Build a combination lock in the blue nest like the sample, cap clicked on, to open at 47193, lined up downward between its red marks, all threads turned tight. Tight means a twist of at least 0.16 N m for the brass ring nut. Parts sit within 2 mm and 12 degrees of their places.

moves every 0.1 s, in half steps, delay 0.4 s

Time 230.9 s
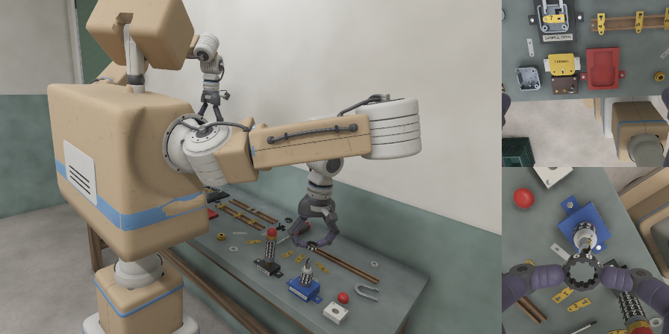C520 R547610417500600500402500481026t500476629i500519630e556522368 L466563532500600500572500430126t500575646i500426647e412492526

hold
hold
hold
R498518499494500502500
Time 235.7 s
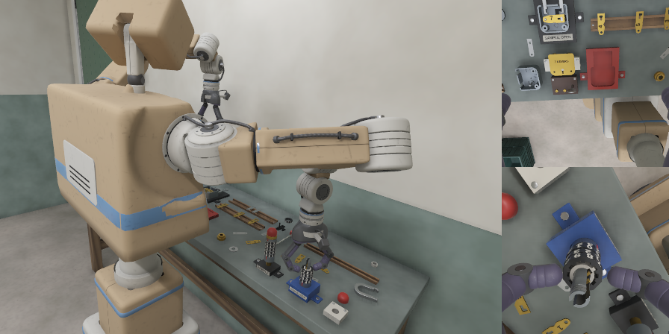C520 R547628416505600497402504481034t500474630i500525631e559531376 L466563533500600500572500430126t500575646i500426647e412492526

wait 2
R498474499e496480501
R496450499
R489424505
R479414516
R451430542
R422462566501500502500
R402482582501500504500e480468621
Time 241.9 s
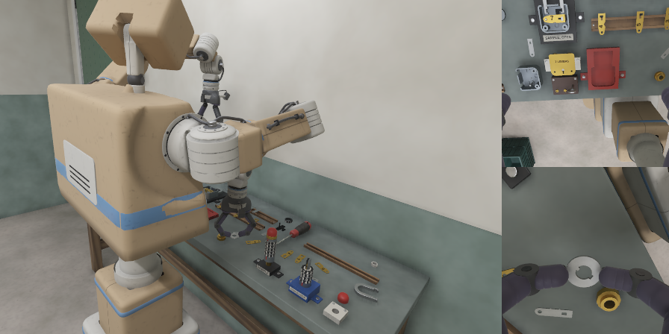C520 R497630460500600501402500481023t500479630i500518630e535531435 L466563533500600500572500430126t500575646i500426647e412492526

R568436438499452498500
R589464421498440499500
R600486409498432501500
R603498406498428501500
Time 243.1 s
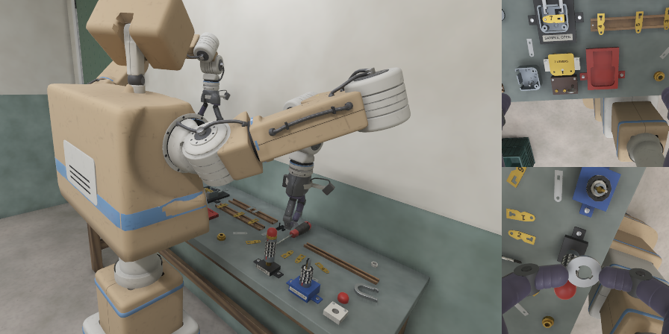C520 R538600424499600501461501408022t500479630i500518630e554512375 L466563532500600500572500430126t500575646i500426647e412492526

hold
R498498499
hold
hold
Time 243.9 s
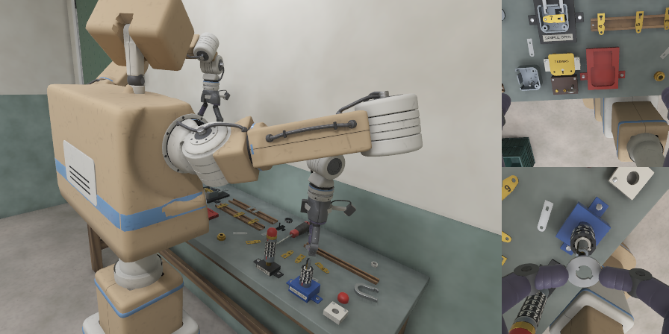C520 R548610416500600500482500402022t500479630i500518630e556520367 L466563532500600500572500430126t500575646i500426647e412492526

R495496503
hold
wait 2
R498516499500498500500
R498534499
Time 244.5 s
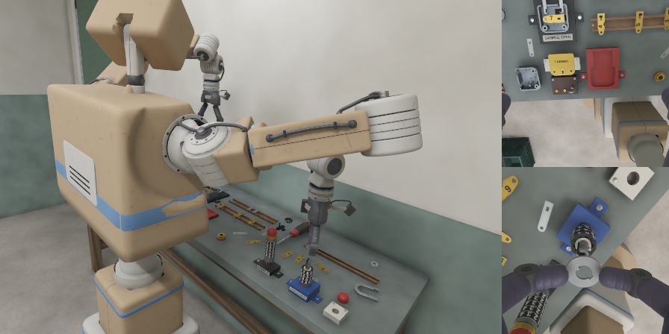C520 R548610416500600500482500402022t500479630i500518630e556520367 L466563532500600500572500430126t500575646i500426647e412492526

R496536501
R496528499
R498516499
R498504499
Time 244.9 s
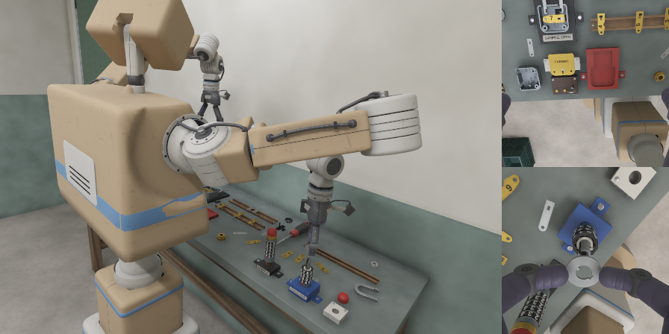C520 R548612416500600500483500401022t500479630i500518630e556521368 L466563532500600500572500430126t500575646i500426647e412492526

hold
R498498501
hold
R499498502
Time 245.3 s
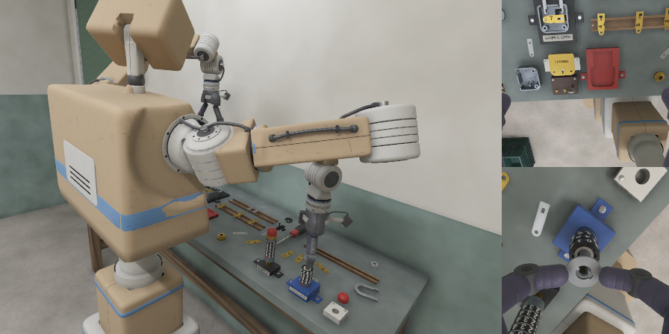C520 R547619416500600500483500401022t500479630i500518630e557524370 L466563533500600500572500430126t500575646i500426647e412492526

R496498501
R494496500
R493496498
R495496497
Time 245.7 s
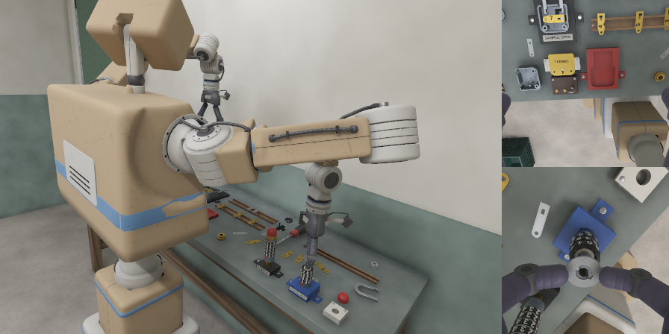C520 R548619416500600500483500401022t500479630i500518630e557525370 L466563533500600500572500430126t500575646i500426647e412492526

R499498496
R501498498
R500498500
R497496503
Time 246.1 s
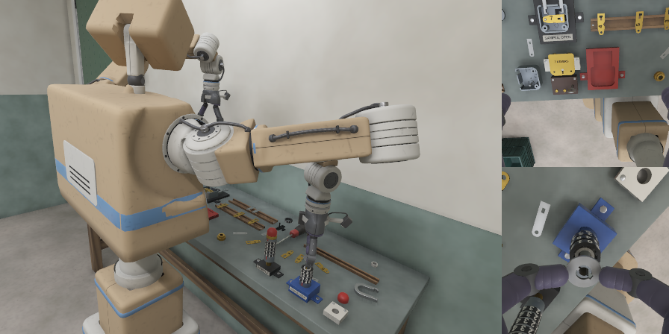C520 R547619416500600500483500401022t500479630i500518630e557525370 L466563533500600500572500430126t500575646i500426647e412492526

hold
hold
R496498499
hold
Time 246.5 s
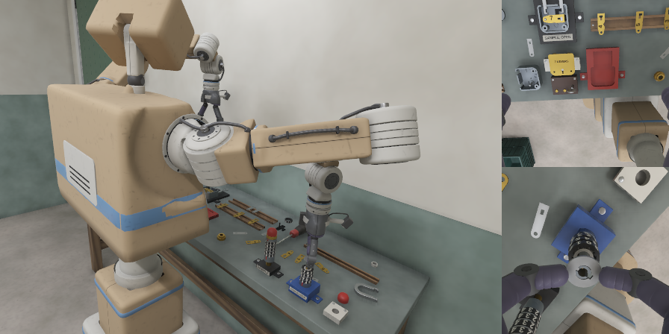C520 R548619416500600500483500401022t500479630i500518630e557525369 L466563532500600500572500430126t500575646i500426647e412492526

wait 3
R498500499
R498506499
R496516499
R496522499
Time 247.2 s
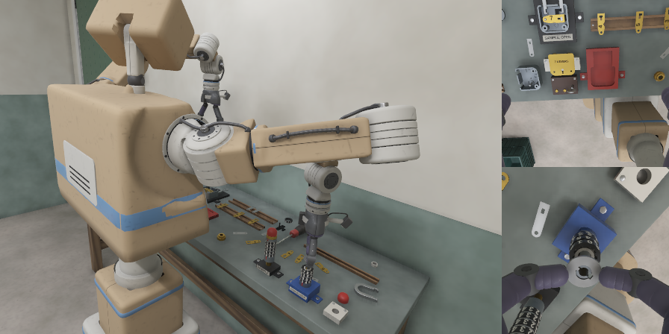C520 R547619416500600500483500401022t500479630i500518630e557525370 L466563533500600500572500430126t500575646i500426647e412492526

R498518501
R498514501e505518503
R498508501
R496506499
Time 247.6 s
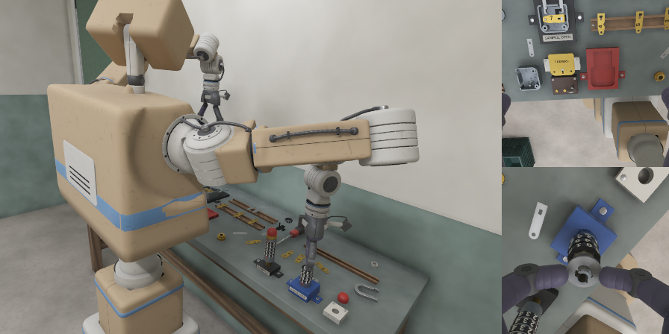C520 R547622416500600500483500401022t500479630i500518630e558526370 L466563532500600500572500430126t500575646i500426647e412492526

R496502499
Rt500504498i500496499
hold
hold
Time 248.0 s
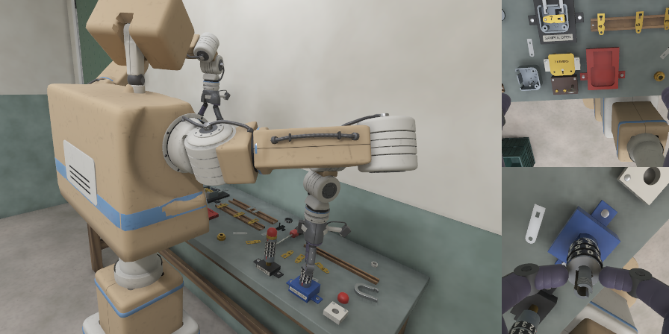C520 R548625416500600500483500401022t500479630i500518630e558529371 L466563533500600500572500430126t500575646i500426647e412492526

Rt500503499i500496499
Rt500501500i500499500
Rt500499500i500501500
Rt500496500i500503500
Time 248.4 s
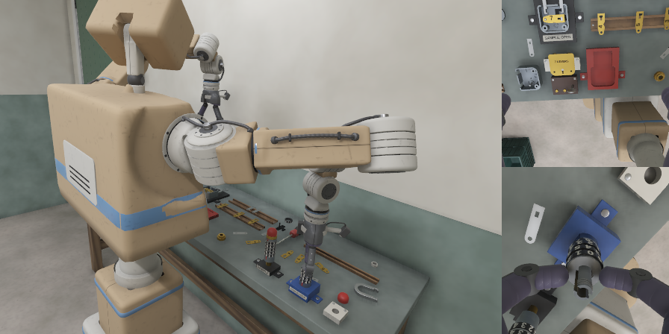C520 R547626416500600500483500401022t500479629i500518630e558529371 L466563533500600500572500430126t500575646i500426647e412492526

Ri500504500
Ri500504500
Ri500503500
Ri500502500
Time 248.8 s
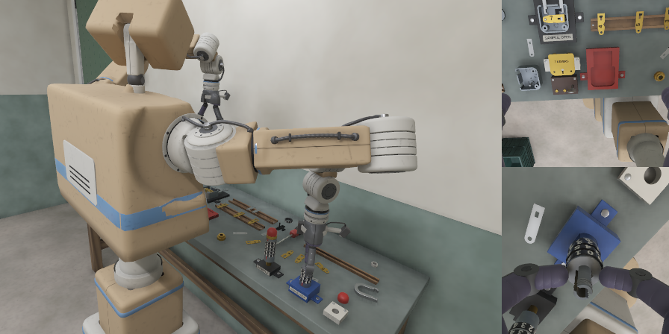C520 R547626416500600500483500401023t500478629i500518630e558529371 L466563533500600500572500430126t500575646i500426647e412492526

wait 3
R498472501t500501500
R501444502
R515420509
R534414520
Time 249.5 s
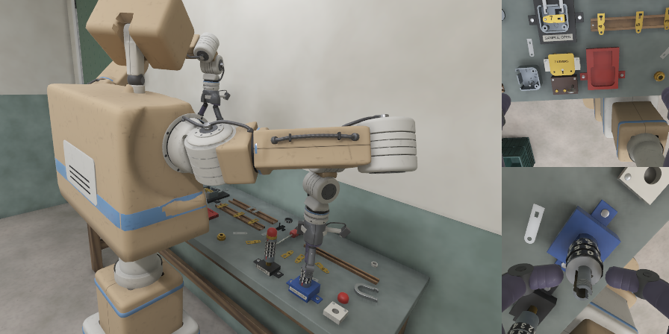C520 R547626416500600500483500401032t500475629i500523630e558530371 L466563533500600500572500430126t500575646i500426647e412492526

R570440539500502500500
R604472557500504500500
R620492563498504501500e504490584
R625498566500504500500e500496601
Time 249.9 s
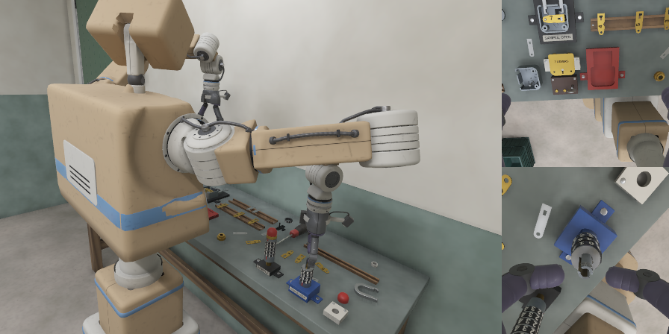C520 R549616417500600500483500401031t500476629i500523630e557525369 L466563532500600500572500430126t500575646i500426647e412492526

R613500561501504498500e494504609
R601500554501504496500
R577498540
R553500527
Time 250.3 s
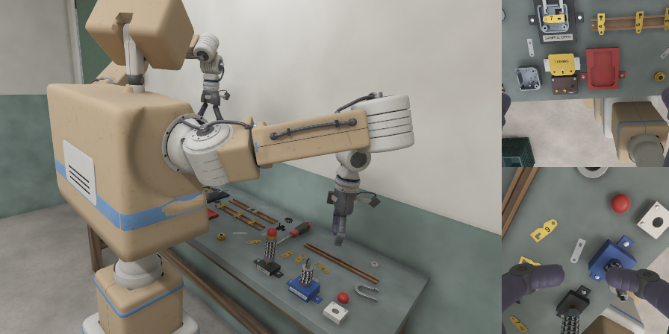C520 R569608427498600500481500402031t500476629i500523630e557521379 L466563533500600500572500430126t500575646i500426647e412492526

R526500514
R507498504
hold
hold
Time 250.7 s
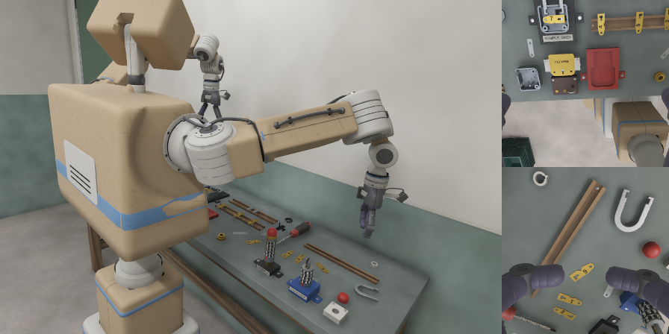C520 R590608439498600500478500402031t500476629i500523630e555523399 L466563533500600500572500430126t500575646i500426647e412492526

hold
hold
hold
R493498498
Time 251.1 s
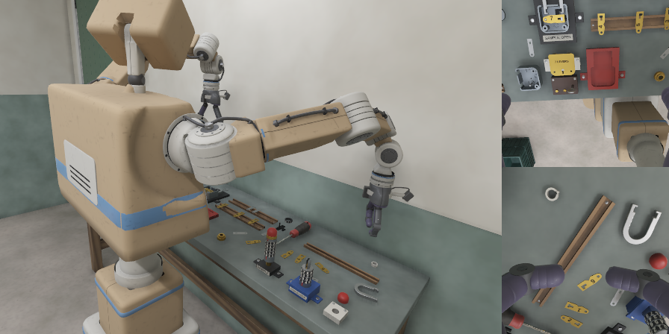C520 R594608441499600500478500402031t500476629i500523630e554524405 L466563533500600500572500430126t500575646i500426647e412492526

hold
R495496497
hold
hold
B502500500
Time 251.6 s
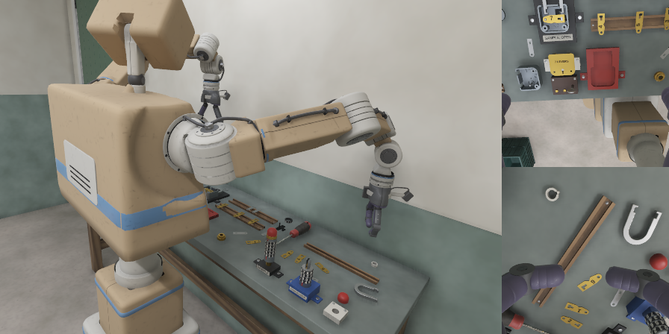C520 R594609441500600500478500402031t500476629i500523630e554524405 L466563533500600500572500430126t500575646i500426647e412492526

B509498500
B519496500
B527495500
B531494500
B530494501
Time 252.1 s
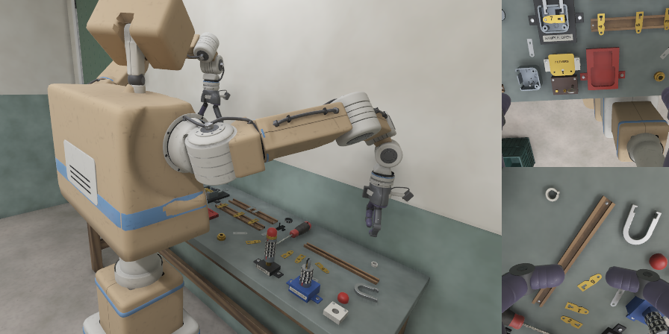C520 R595608441500600500478500402031t500476629i500523630e554524405 L466562533500600500572500430126t500575646i500426647e412492526

B525495501
B517497500
hold
hold
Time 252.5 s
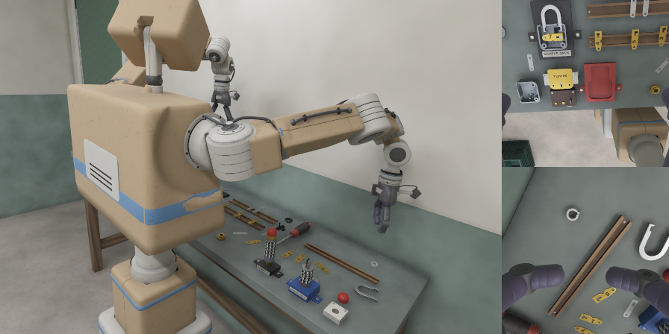C520 R605609448500600500478500402031t500476629i500523630e562525411 L476563540500600500572500430126t500575646i500426647e421492532

R493498498
R496514499
R498536501500502500500
R496558499500504500500
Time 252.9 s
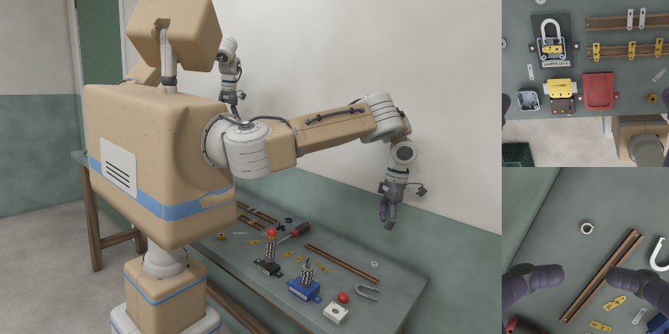C520 R610609451500600500479500402031t500476629i500523630e569524414 L481563543500600500572500430126t500575646i500426647e426492537

R495568497499504498500e508552506
R495574495499506498500e503560512
R495568495e499558513
R495554497502502499500e499552513
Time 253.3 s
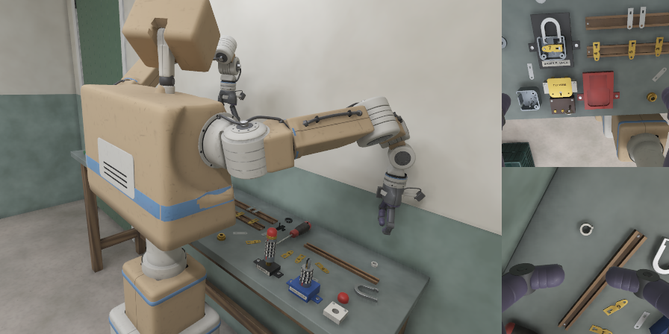C520 R609614451500600500478500403031t500476629i500523630e569527415 L481563543500600500572500430126t500575646i500426647e427492537

R495538497502502499500e499540511
R495518497e498518507
hold
hold
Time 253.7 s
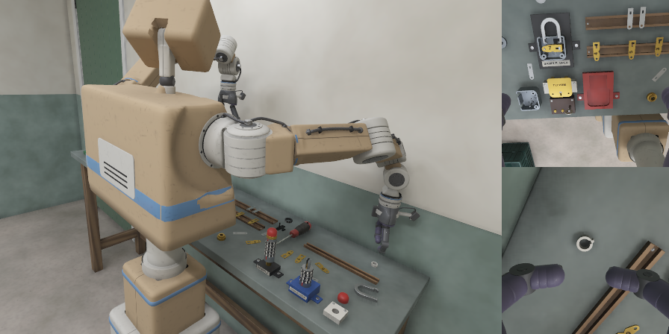C520 R609629451500600500475500403031t500476629i500523630e570537416 L481563543500600500572500430126t500575646i500426647e426492537

hold
R496496499
hold
hold
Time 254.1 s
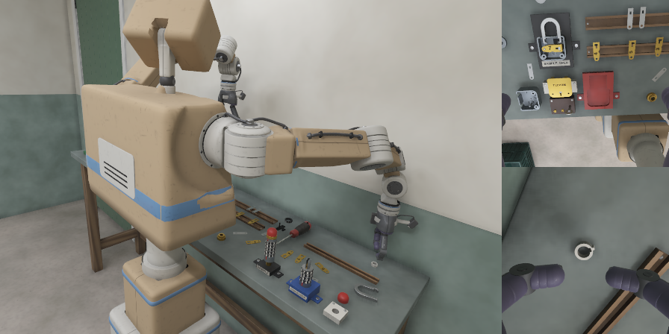C520 R609633450500600501474500403031t500476629i500523630e570542416 L481563543500600500572500430126t500575646i500426647e426492537

R494504500500524500500 L496498499
R494512500500550500500
R494516500498568501500
R495518497498574501500
R494520500499578498500
R494520500499576498500
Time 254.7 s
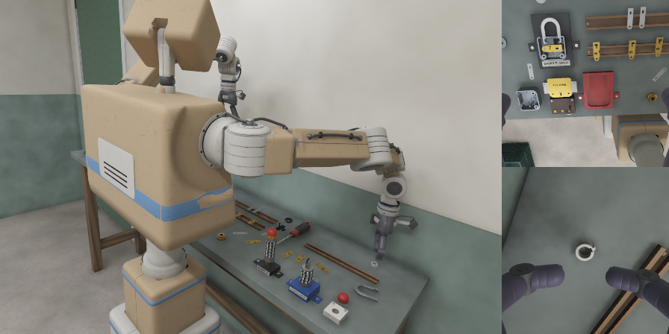C520 R609634451500600501463501407031t500476629i500523630e570542416 L481563543500600500572500430126t500575646i500426647e426492537

R495522497500556500500
R493524498500534500500
R493520498500516500500
R493512498
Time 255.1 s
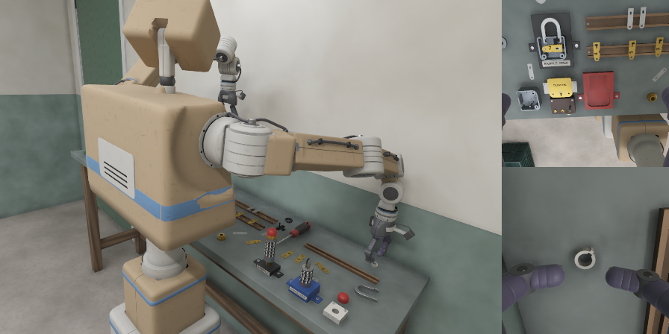C520 R609639451500600500420500440031t500476629i500523630e569548419 L481563543500600500572500430126t500575646i500426647e426492537

hold
Rt500501501
Rt500501500i500498500
Rt500503499i500495498
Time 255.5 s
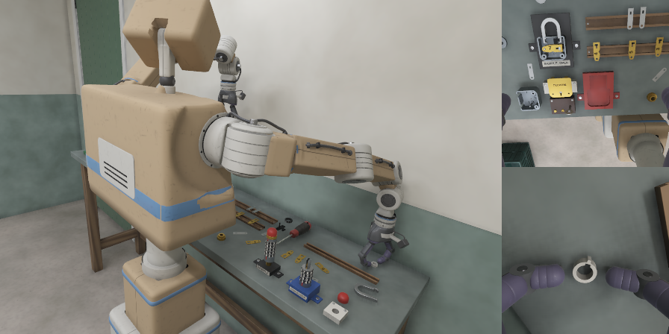C520 R609644451500600500408499460031t500476629i500523630e566554424 L481563543500600500572500430126t500575646i500426647e426492537

Rt500504499i500493498
R495496495
R494494493t500503500
Rt500502500i500498500
R493496496t500502500i500498500
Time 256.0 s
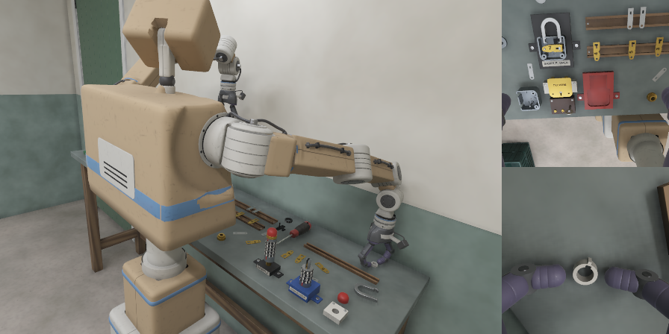C520 R609645451500600500408500460028t500477629i500522630e565555424 L481563543500600500572500430126t500575646i500426647e426492537

R493498498t500503501i500498502
Rt500504501
Rt500500501i500500501
Rt500500499i500497498
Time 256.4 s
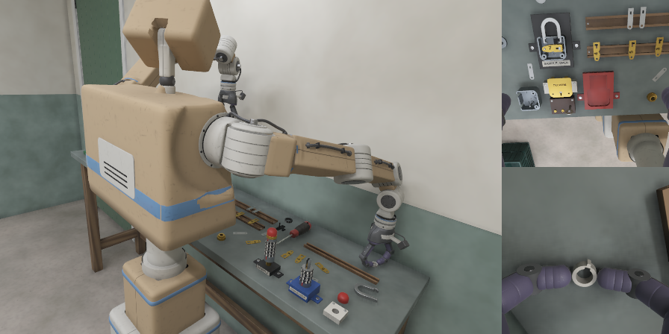C520 R609645451500600500408500460018t500481629i500516628e566554424 L481563543500600500572500430126t500575646i500426647e426492537

hold
Rt500503499i500495498
Rt500503500
hold
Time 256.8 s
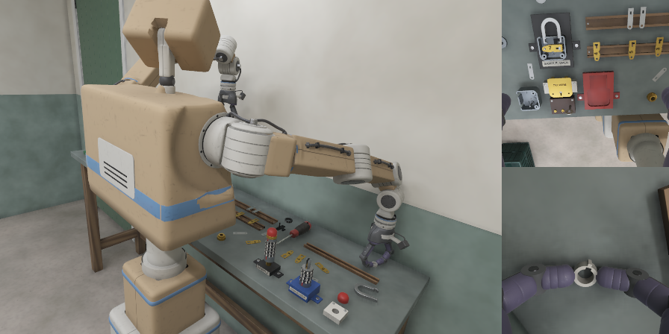C520 R609645451500600500408500460015t500484630i500516630e565555424 L481563543500600500572500430126t500575646i500426647e426492537

R493484496
R493462496
R493436498
R493414496e519438470
R491400496e517424471
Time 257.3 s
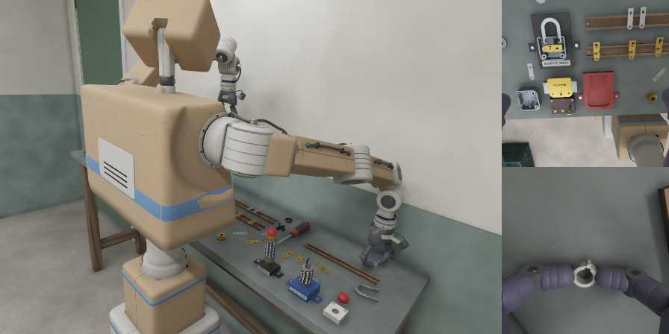C520 R609645451500600500408500460014t500484629i500515629e565555424 L481563543500600500572500430126t500575646i500426647e426492537

R487396491500502500500e509422473 Le506502500
R475402478502512499500e510434452
R459408461503526497500e514432412
R438438438505540497500e510448383
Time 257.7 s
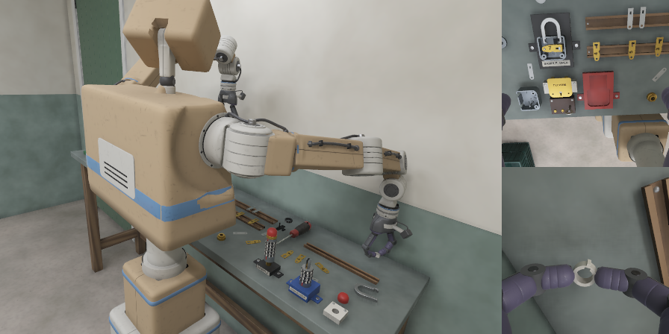C520 R609633451500600500408500460014t500483630i500515629e569546418 L481563543500600500572500430126t500575646i500426647e426492536

R421466422507550496500e502466373
R413488413510556497500e491482374
R403498406512562499500e482502370
R403500408514562498500
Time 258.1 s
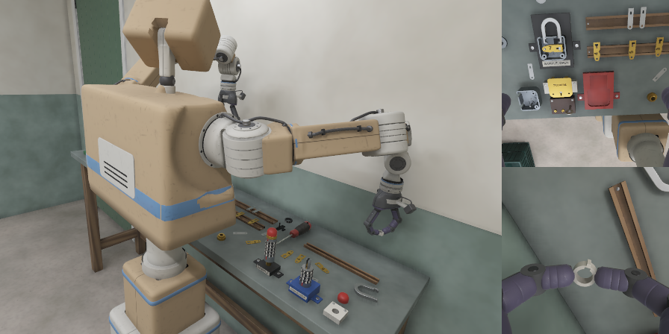C520 R605613447502600501405503469014t500483630i500515629e573529403 L481563543500600500572500430126t500575646i500426647e426492537

R413500415512556499500
R425500427511548501500
R445500448507534502500
R465500468505522503500
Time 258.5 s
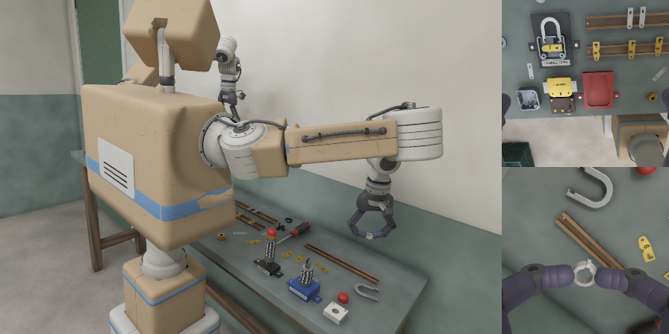C520 R588609429508599507401507509014t500483630i500515629e571525374 L481563543500600500572500430126t500575646i500426647e427492537

R482500486501510502500
hold
hold
hold
